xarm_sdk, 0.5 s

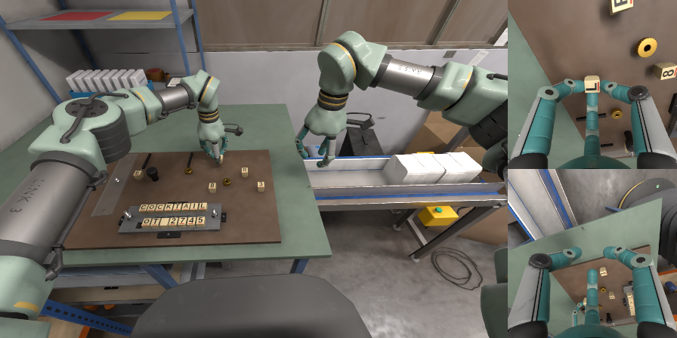R 511 -199 1064, 0 0 -100, -65 76 0, 38, tips 0 -27 147, 24 14 147, -23 13 147. L 645 94 959, 0 0 -100, -97 -26 0, 14, tips 0 20 146, 17 -11 146, -5 -3 145. Base. Head -3 45. Camera 110 -6 1426, 70 -4 -71, -6 -100 0
right.set_servo_cartesian([511.0, -199.2, 1063.5, -179.9, 0.0, -139.7])
right.set_gripper_position(230)
right.move_thumb(0.0, -27.1, 146.7)
right.move_index(23.8, 13.9, 146.9)
right.move_middle(-23.4, 13.5, 146.9)
left.set_servo_cartesian([644.8, 94.4, 959.4, 180.0, 0.1, -75.2])
left.set_gripper_position(84)
left.move_thumb(0.0, 19.8, 146.4)
left.move_index(16.9, -10.6, 146.2)
left.move_middle(-4.6, -2.7, 145.4)
base.move(0.0, 0.0, 0.0)
head.move(-3.4, 44.8)

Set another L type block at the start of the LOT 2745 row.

right.set_servo_cartesian([510.5, -198.4, 1064.0, -179.8, 0.0, -139.7])
right.set_gripper_position(231)
right.move_thumb(0.0, -26.7, 146.7)
right.move_index(23.2, 13.7, 146.9)
right.move_middle(-23.3, 13.4, 147.0)
left.set_servo_cartesian([551.5, 175.1, 1001.3, 179.7, -1.4, -70.5])
left.set_gripper_position(1)
left.move_thumb(0.0, 17.1, 145.4)
left.move_index(13.3, -7.9, 144.6)
left.move_middle(-2.4, -1.9, 144.0)
base.move(-0.1, 0.0, 0.0)
